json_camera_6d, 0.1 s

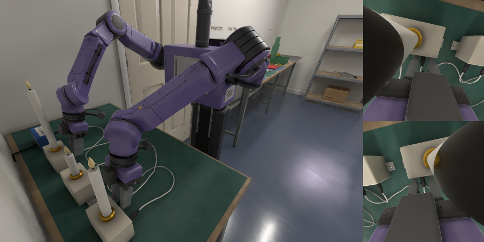R -396 108 624, -17 93 34, -76 -34 55, 28. L -165 213 455, -17 93 34, -76 -34 55, 28. Base. Camera 456, 3 -87 -49
{"right": {"position": [-0.396, 0.108, 0.624], "rotation": [-0.625, 0.166, -0.763, -0.762, -0.340, 0.551], "gripper": 0.028}, "left": {"position": [-0.165, 0.213, 0.455], "rotation": [-0.626, 0.166, -0.762, -0.762, -0.338, 0.552], "gripper": 0.028}, "base": [0.000, 0.000, 0.000]}

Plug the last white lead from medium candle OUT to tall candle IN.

{"right": {"position": [-0.387, 0.085, 0.621], "rotation": [-0.625, 0.166, -0.763, -0.762, -0.340, 0.551], "gripper": 0.028}, "left": {"position": [-0.157, 0.190, 0.452], "rotation": [-0.625, 0.165, -0.763, -0.762, -0.339, 0.551], "gripper": 0.028}, "base": [0.000, 0.000, 0.001]}
